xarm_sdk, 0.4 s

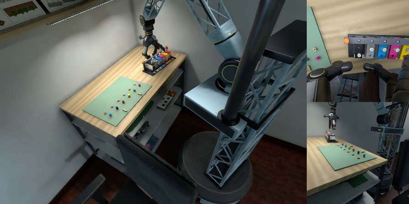R 731 29 969, 0 0 -100, 18 -98 0, 26, tips 0 -26 157, 30 124 157, 0 24 160, -30 125 157. Base. Camera -237 684 1606, 60 -38 -70, -61 -79 -9
arm.set_servo_cartesian([730.8, 28.7, 968.8, -179.8, 0.0, 10.2])
arm.set_gripper_position(147)
arm.move_thumb(0.0, -25.7, 157.4)
arm.move_index(30.3, 124.5, 157.2)
arm.move_middle(0.0, 24.0, 159.9)
arm.move_ring(-30.3, 124.5, 156.7)
base.move(0.0, 0.0, 0.0)

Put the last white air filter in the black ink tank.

arm.set_servo_cartesian([731.3, 29.6, 967.8, -179.7, 0.0, 10.2])
arm.set_gripper_position(272)
arm.move_thumb(0.0, -45.7, 171.9)
arm.move_index(30.3, 124.6, 157.4)
arm.move_middle(0.0, 44.0, 173.4)
arm.move_ring(-30.3, 124.2, 156.6)
